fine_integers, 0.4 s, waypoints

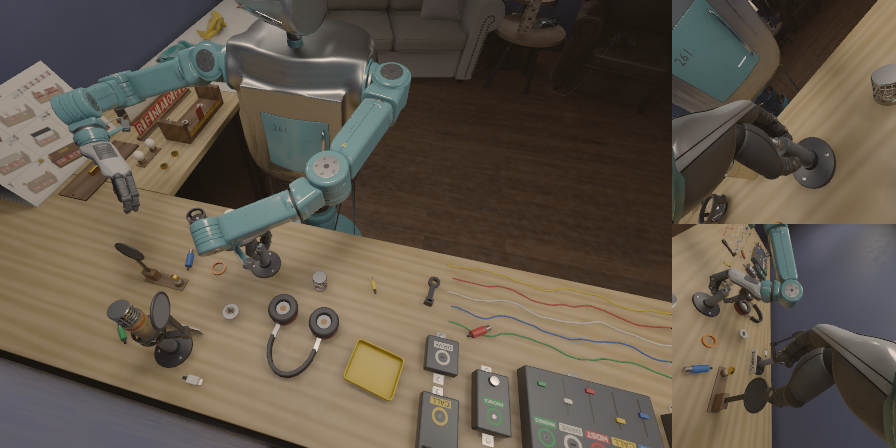R 489 -296 250, 39 3 -92, 43 88 21, 46, tips 15 16 124, 21 77 126, 4 78 126. L 440 -12 77, 0 0 -100, 99 -17 0, 24, tips 15 -26 124, 21 -66 126, 4 -65 125. Base. Camera 834 302 823, -58 -15 -80, -26 97 0
48911,-29598,25039,6680,26751,1825,4612,1463,1629,12434,2108,7717,12554,416,7766,12557,43961,-1242,7704,24011,20257,84,2416,1512,-2607,12418,2145,-6577,12569,394,-6468,12541,0,0,0

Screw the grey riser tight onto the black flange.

48916,-29518,25049,6678,26749,1814,4627,1474,1599,12437,2105,7733,12556,418,7782,12561,43921,-1313,7652,13702,28255,-17,3301,1506,-2243,12416,2142,-7129,12566,396,-7019,12536,4,5,1
